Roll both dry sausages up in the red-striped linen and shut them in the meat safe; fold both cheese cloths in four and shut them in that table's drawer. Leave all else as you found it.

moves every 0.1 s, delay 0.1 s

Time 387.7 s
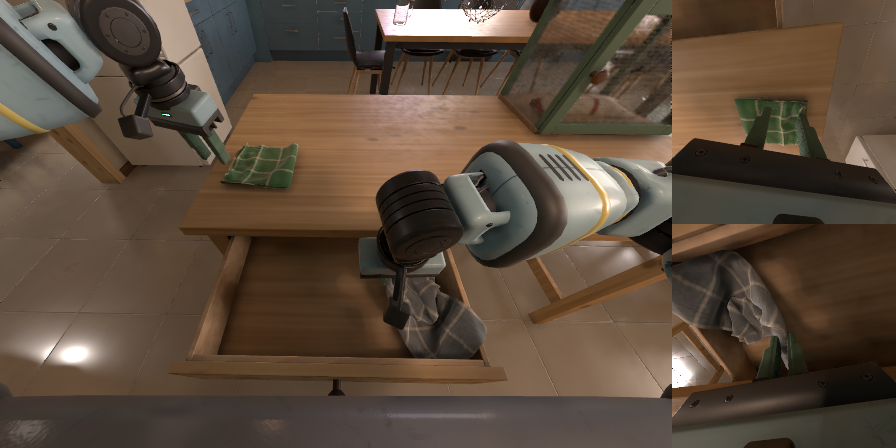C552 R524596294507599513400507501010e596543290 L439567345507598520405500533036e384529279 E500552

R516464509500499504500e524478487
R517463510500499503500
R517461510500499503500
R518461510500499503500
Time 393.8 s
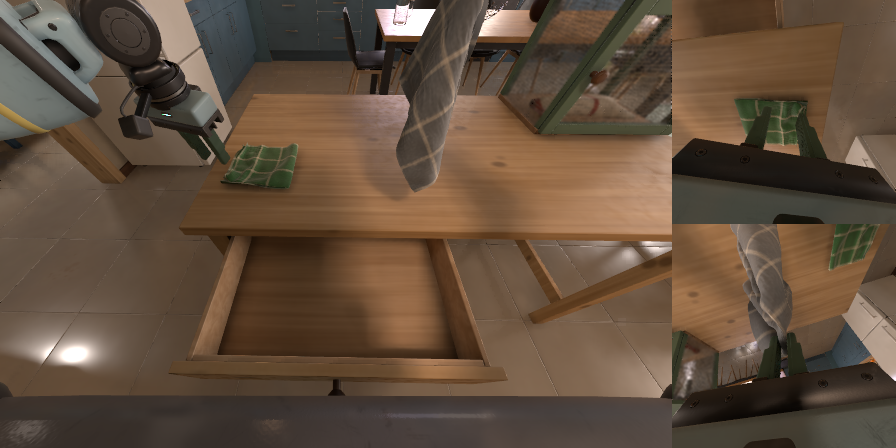C552 R541502353487584553401486498010e593500281 L439567345507598520405500533036e384529279 E500552

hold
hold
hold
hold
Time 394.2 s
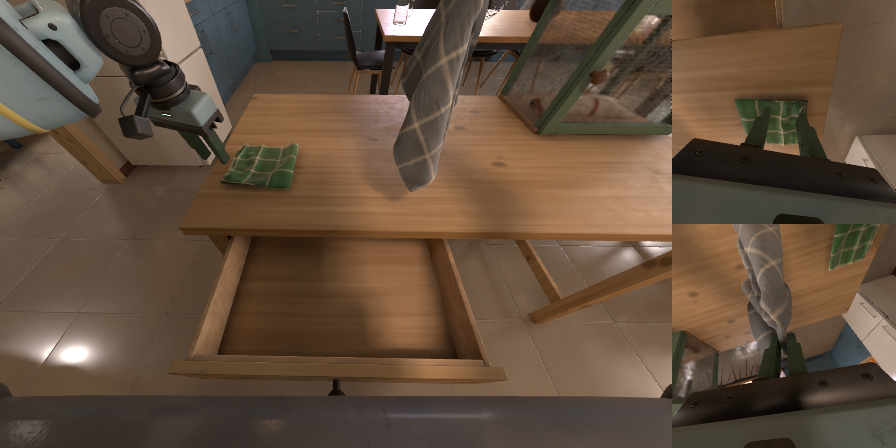C552 R541502353487584553401486498010e593500281 L439567345507598520405500533036e384529279 E500552

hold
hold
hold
R500499500 L502499501501502499500
R500498500 L505499501502504497500
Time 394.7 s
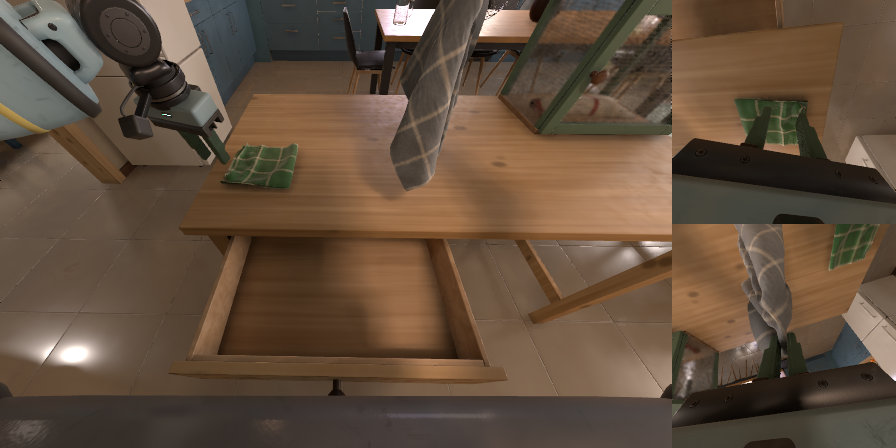C552 R541502353487584553401486498010e593500281 L439567345507598520405500533036e384529279 E500552

R500496500501500500500 L509498502503506495500
R500495500 L512497502505508493500
R500494500501500500500 L516496503507511492500
R499493500501500500500 L518495504507513490500
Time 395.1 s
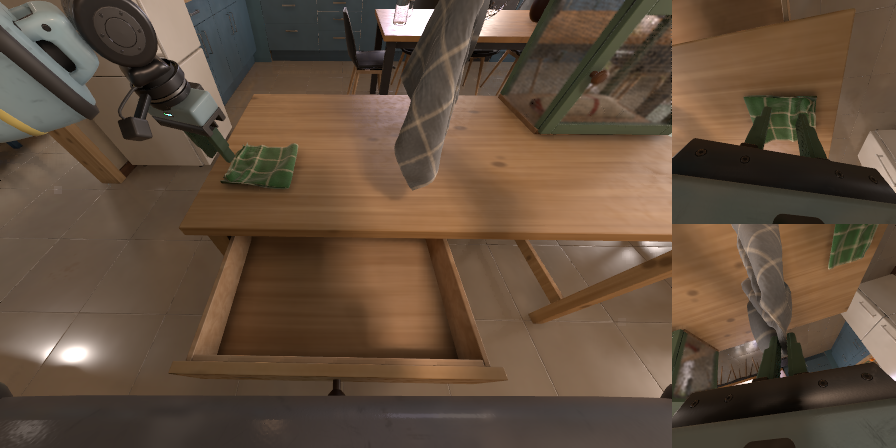C552 R541500353487584553401486498010e593500280 L442566346515596523409505541036e383531278 E500552

R500493500502501500500 L519495504507514490500
R500493500 L519495503507513490503
R500492500 L520495503508513489500
R500492500501500500500 L519494503508514489500
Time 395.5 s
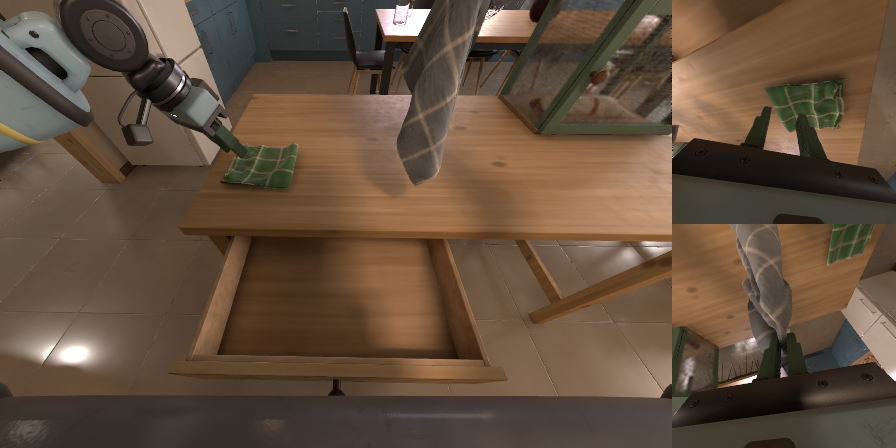C552 R541497353488582555401486498010e592499280 L450564348533590528420511559036e381534277 E500552

R500492500502500500500 L518495503507514490500e498507498
R500493500 L519494502507513490504
R500493500501500501500 L520494502507513489500
R500493500501500500500 L519495502507514489500
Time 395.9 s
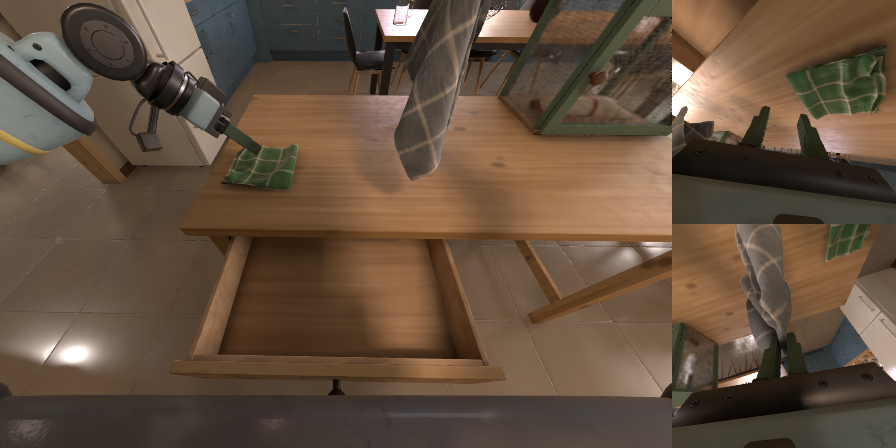C552 R541495353488581557401486498010e591497280 L459562349553580529435515575040e381539277 E500552

R499492500502500500500 L518494502508514490500
R499493500 L518494501508513490500
R500493500501500500500 L519493501507513489500
R500493500501501500500 L519494501507514489503
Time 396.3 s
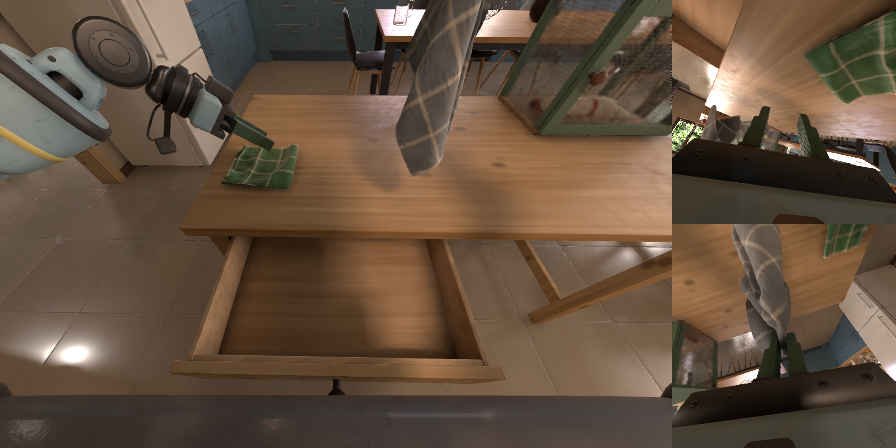C552 R540492353487580558401486498010e590496279 L466560350569567525454514588040e382544278 E500552

R500492501502501500500 L518494501507514490500
R500492501 L518493501507513490500
R500493500501500500500 L518493501508513489500
R500493500501500500500 L518494500508513489500
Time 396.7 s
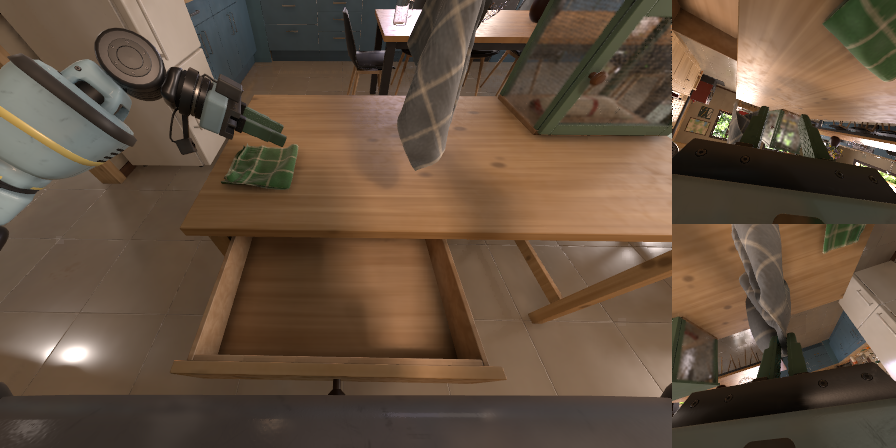C552 R540488354488579560401486498010e589495279 L474557350583554516475510596043e387551281 E500552

R500494500502500500500 L516495500506512491500
R500494500 L513495500505510493500e513506508
R500496500 L510496500504507495500e509502506
R500497500 L506498500503505496500
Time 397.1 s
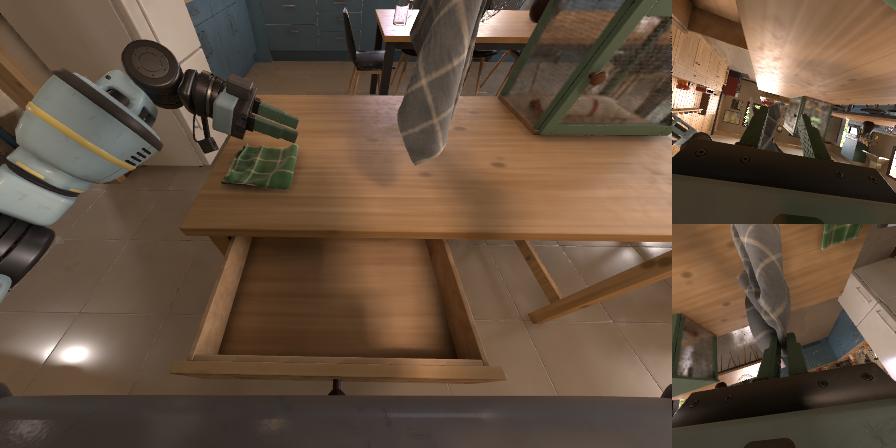C552 R541485353488578561401486498010e588493278 L481554350591541505494502600043e393555284 E500552

hold
R500500500
L500499500
hold
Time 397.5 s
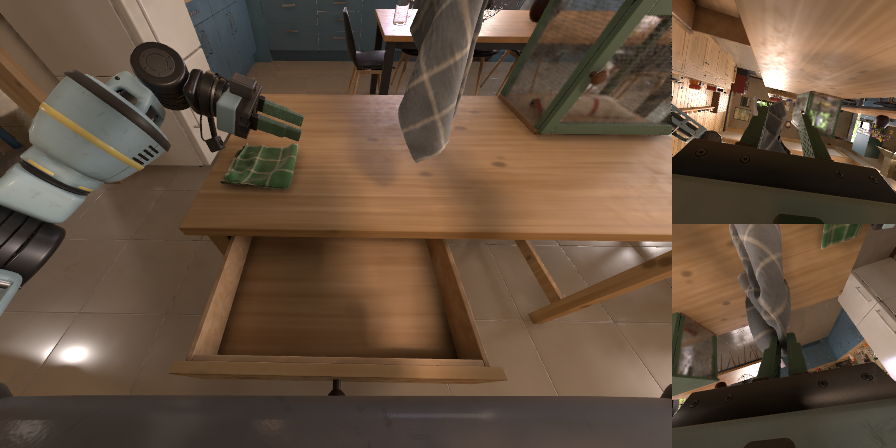C552 R540484353488578561401486498010e587493278 L483553350593537502498500600043e395556285 E500552

hold
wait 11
R500499500 L502500499500500499500
R500498500 L505499497499500498500
R500496499 L509497495498499496500
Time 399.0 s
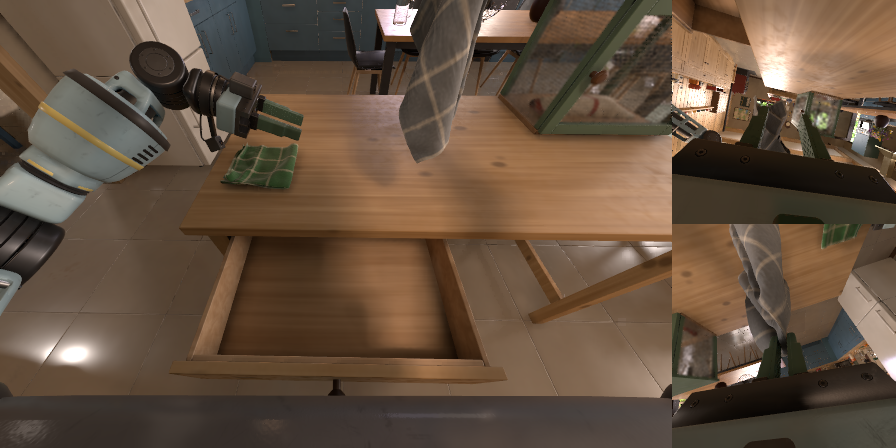C552 R540484353488578561401486498010e587493278 L483553350593537502498500600043e395556285 E500552

R500495499 L512496494497499495500
R500493500 L515495493497498493500
R500492500 L518494492496498492500
R500492500 L519494491496498491500
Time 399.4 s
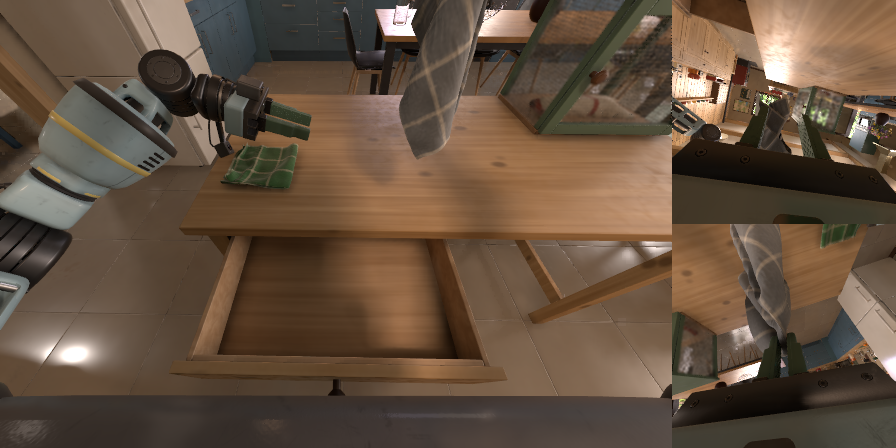C552 R541482353488578561401486498010e586492278 L488551347595530502496504600043e395559284 E500552

R500492500 L520494491496498491497
R500491500 L520494491495498491497
R500491500 L519494491496498491500e503509498
R499492500 L519494490496498491500
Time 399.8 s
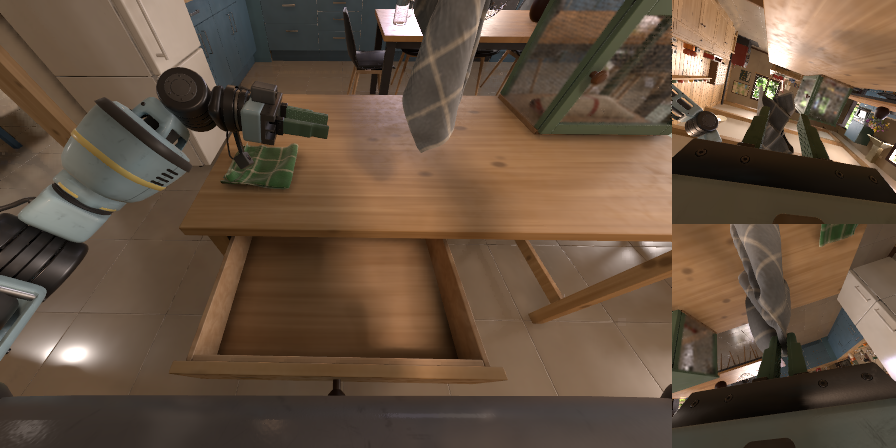C552 R541479353488578561401486498010e583489277 L496549344598517503495511599040e397564284 E500552

R500492500 L519494491496498491500
R500492500 L519494491495498491500
R500491500 L519494491496498491500
R500491500 L518494491496498491500
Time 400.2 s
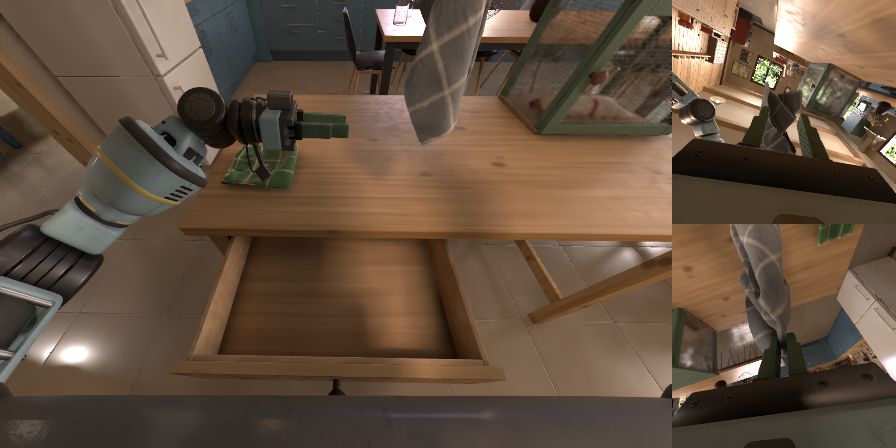C552 R541475353488578561401486498010e580487276 L504546340600505506494518598040e399569283 E500552

R500492500 L518494491496498491497
R500492500 L519493491496498491500
R500491500 L519493491496498491500
R500491499 L518494491496498491500e509509500
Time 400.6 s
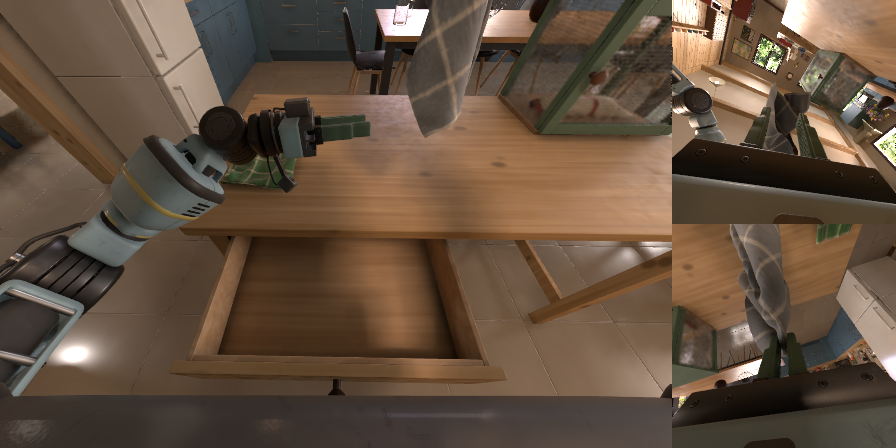C552 R540472353488578561401486498010e576485276 L512544336599492509494525597037e403574283 E500552

R500492500 L517494491496498492500e509509500
R500493500 L516495492496498493500e511510499
R500494500 L513496494497499494500e510509498
R500496500 L509497495498499495500
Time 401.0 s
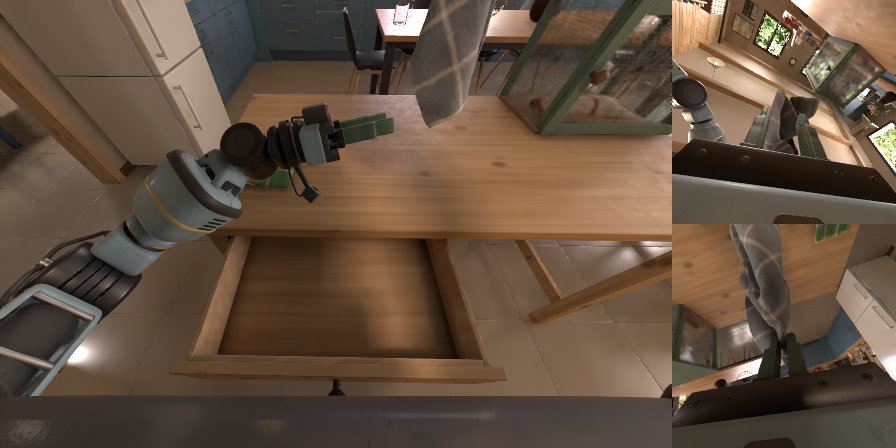C552 R540468353488578561401486498010e572482274 L520541332597481512494532595037e408578282 E500552

R500498501 L506499497498499497500
L503500499
R500499500
hold
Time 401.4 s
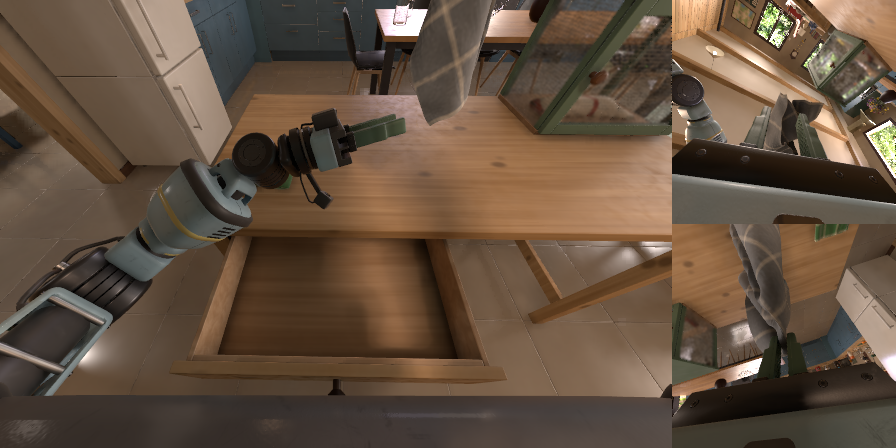C552 R540467353488578561401486498010e570482274 L522540331596476514495535594037e410580282 E500552

hold
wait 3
L502499500500500499500
L503499501
L506499501500500499500
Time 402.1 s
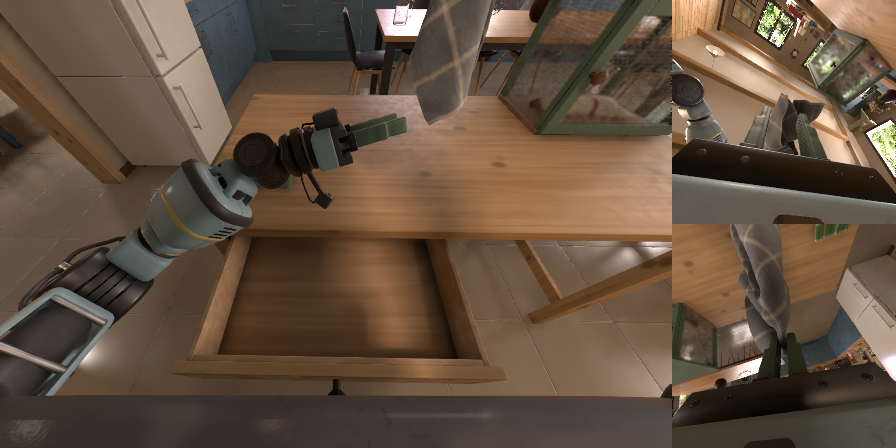C552 R540467353488578561401486498010e570482274 L523540331596476514495535594037e410581282 E500552

L509498502500499498500
L511497502500499497500
L512497502500499497500
L513497502501499497500
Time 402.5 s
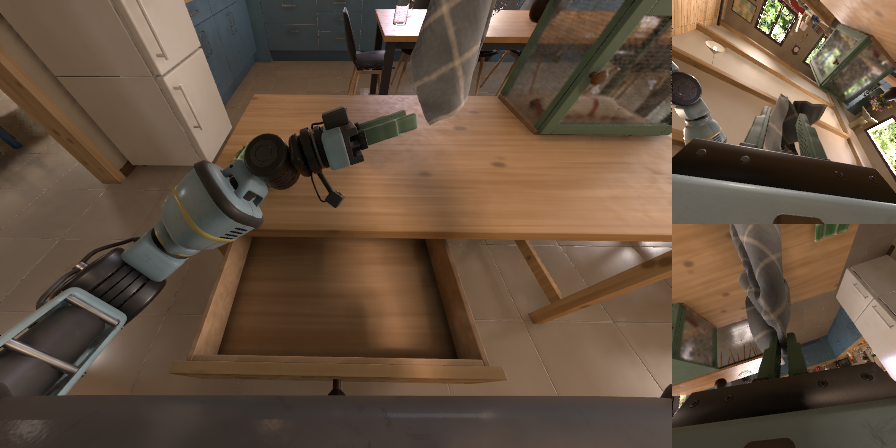C552 R540467353488578561401486498010e570482274 L527539332595473515496535594037e414582283 E500552

L513497503501499497500
L513497503500499497500
L513497502500498497500
L511497501500499497500
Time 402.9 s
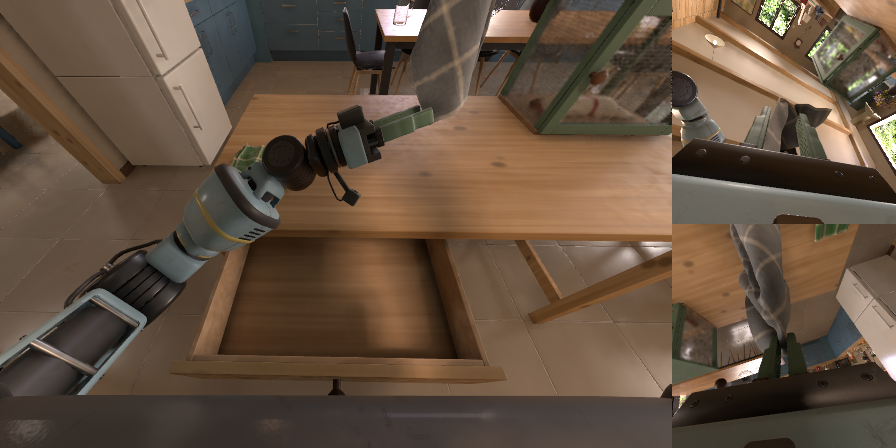C552 R540467353488578561401486498010e570482274 L532538333593468516496534594037e422584283 E500552

L509498502500499498500
L507499502500499499500
L505499501500499499500
hold
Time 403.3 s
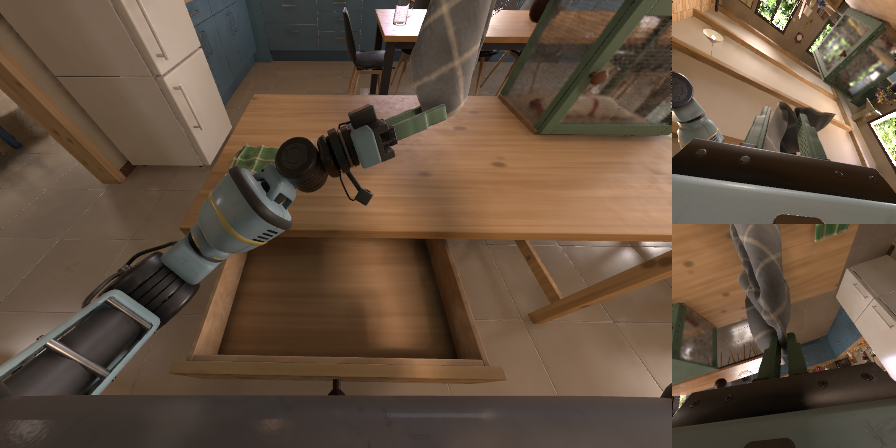C552 R540467353488578561401486498010e570482274 L536537333592466517495534594037e427586283 E500552

hold
hold
L500500500500500500492
hold
hold
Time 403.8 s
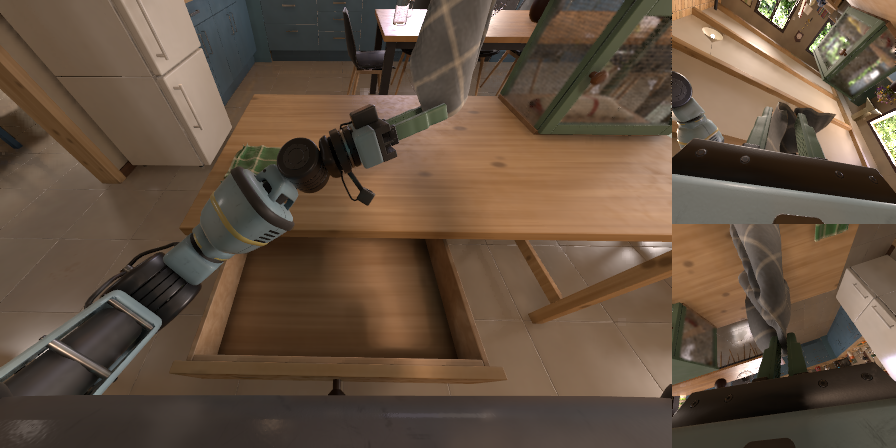C552 R540467353488578561401486498010e570482274 L536537334592465518495534594029e427586283 E500552

hold
L500500500500500500493
hold
hold
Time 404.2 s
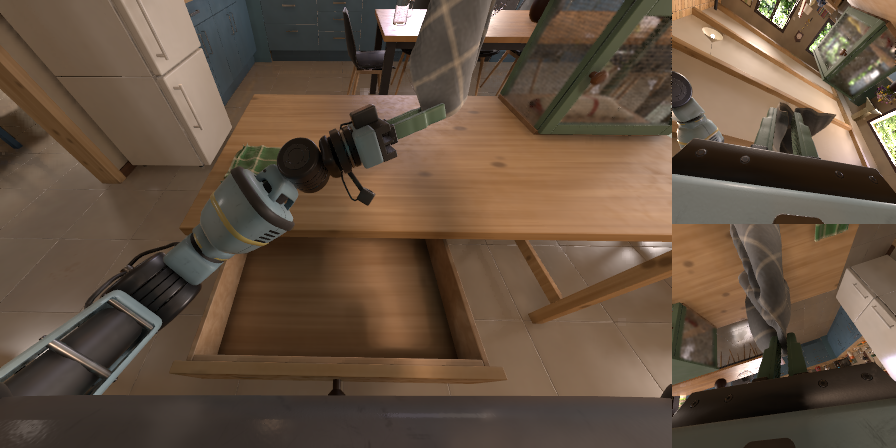C552 R540467353488578561401486498010e570482274 L536537334592465518495534594022e427586283 E500552

hold
L500500500500500500493
hold
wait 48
L500500500500500500494
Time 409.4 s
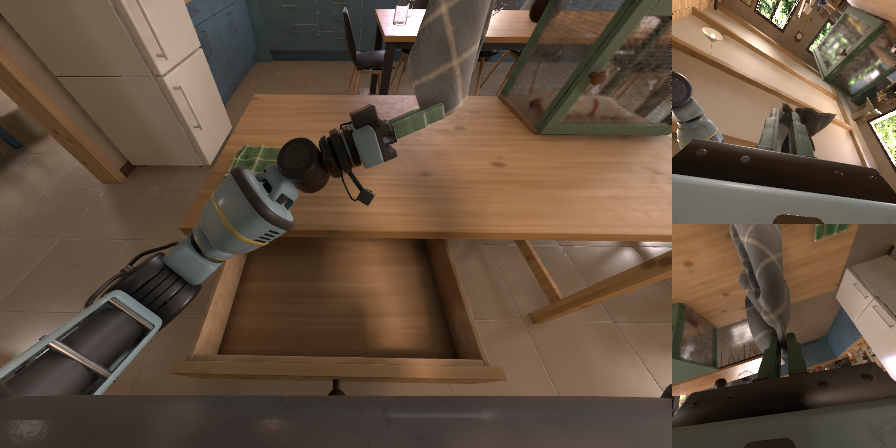C552 R540467353488578561401486498010e570482274 L536537334592465518495534594015e427586283 E500552

hold
hold
hold
L500500500500500500495
hold
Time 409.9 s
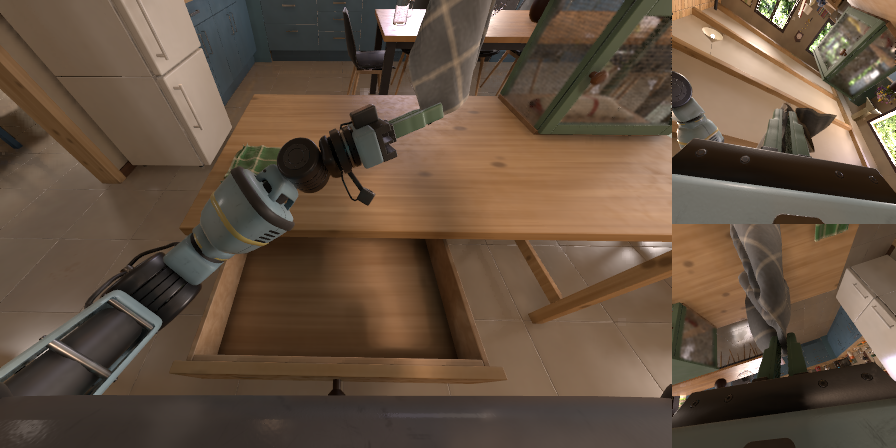C552 R540467353488578561401486498010e570482274 L536537334592465518495534594007e427586283 E500552

hold
hold
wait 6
R501502500501499500500 L498498500501500502500
R501505501501497500500 L495496501503500504500
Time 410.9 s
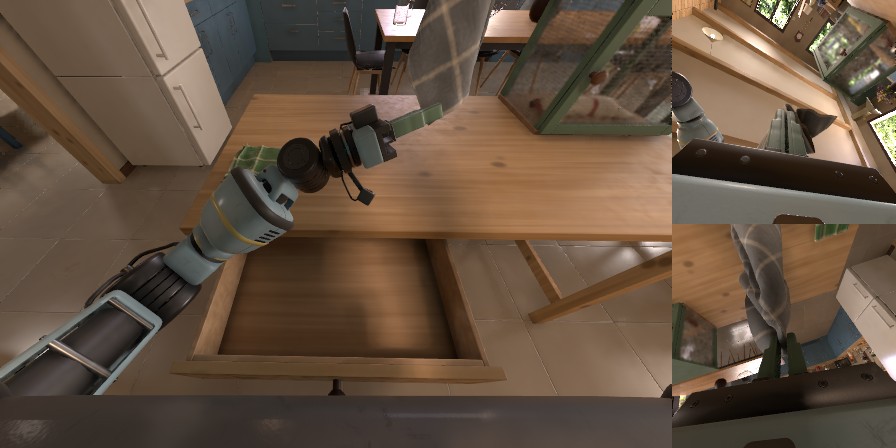C552 R540467353488578561401486498010e570482274 L536537334592466518495534594002e427586283 E500552

R503509502501494499500 L491494502506500506500
R504513502502491499500 L488493502508501509500e479475511
R505515502502489499500 L485490503509501512500
R506517502502488499500 L483488503511500514500
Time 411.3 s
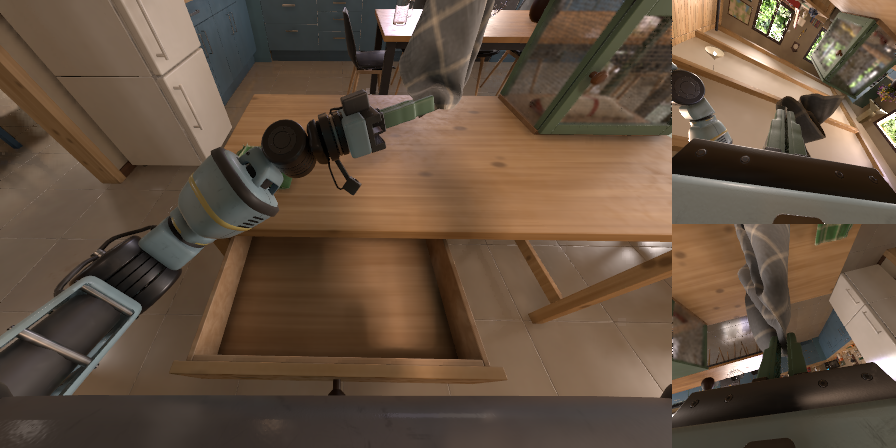C552 R542471354482576562402487488010e578485275 L532534334596474514492525597002e421579286 E500552

R505518502503488499500 L482488504512500514500
R506519502503487499500 L481488504512500514500
R506519503503487499500 L481489504512500515500
R506518503503487499500e521516501 L480488504512500515500
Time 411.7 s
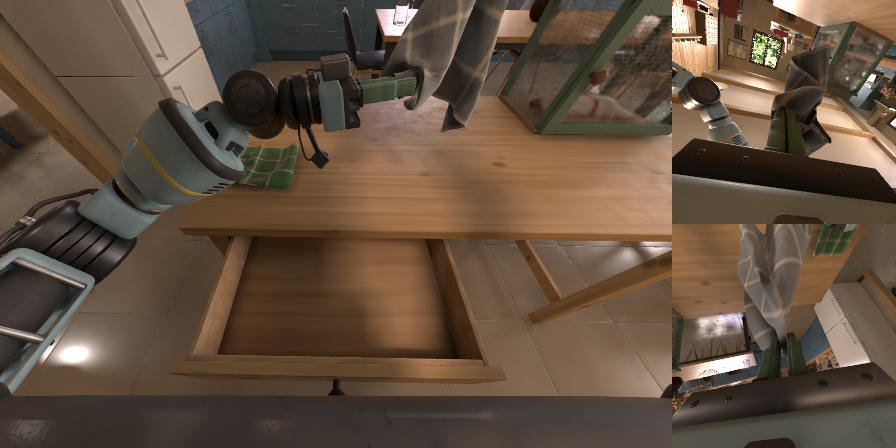C552 R544479355472574561405490469010e589493278 L524529336599492512489505599002e411564290 E500552

R505518502502487498500 L480488505511500514500
R506518502502487498500 L481488505511500514500
R506519502503488499500 L481488505512500514500e488469499
R506519502503488499500 L480488505512500514500
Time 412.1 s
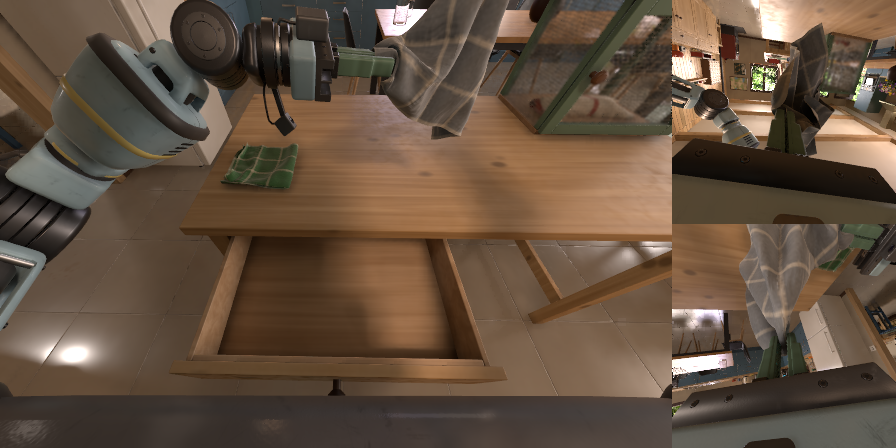C552 R547487356463573557413494451010e597500279 L516524337599512512489486598002e404550291 E500552

R506518502503487499500 L480488504512500515500
R505518502503487499500 L480488505512500515500
R504519502503487499500 L482486505511499514500
R502519502503487500500 L484485505510498514500
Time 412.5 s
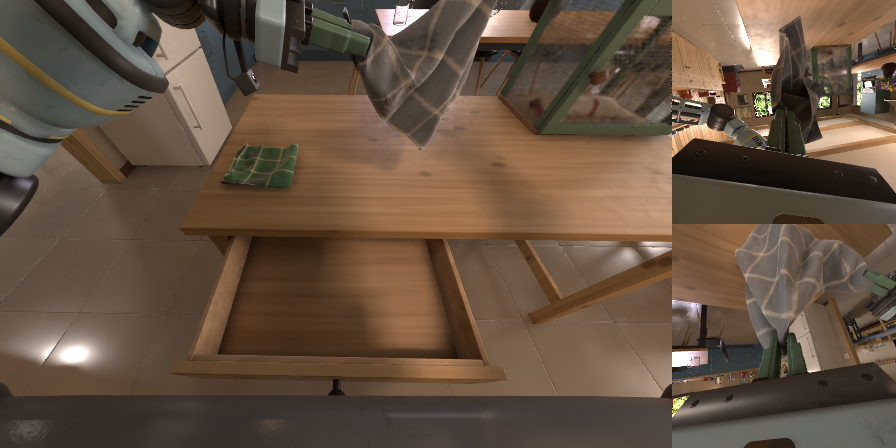C552 R549495357453571553424498435010e603508280 L508518339594530516494466594002e401538290 E500552

R498519501503487502500 L486482506509496515500
R495519500502487504500 L489479507508494515500
R492519500502487505500 L492476507508492514500e506460495
R490519500503487506500 L493474507507490514500
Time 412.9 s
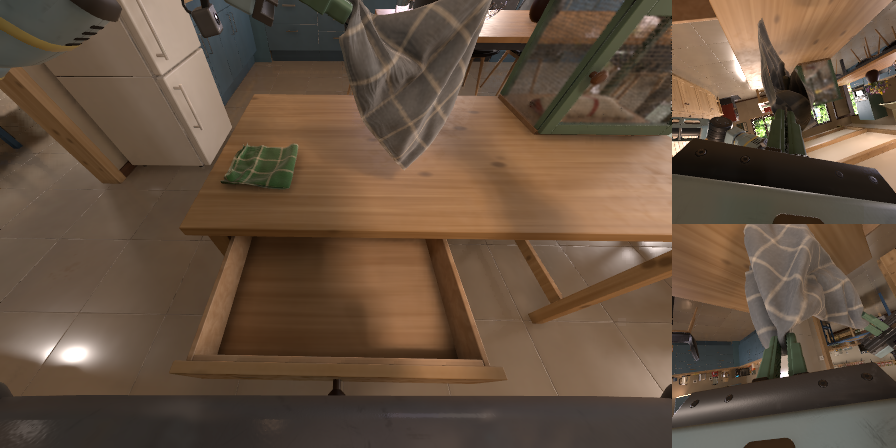C552 R548504357441567545438498421010e606517281 L502510342584546528497453588002e401525289 E500552

R489519500503486507500 L493473507507489514500
R489519499503486507500e503519502 L494472506507490514500
R488519499503487507500 L494473507507490514500
R489519499503487506500 L493473507507489514500
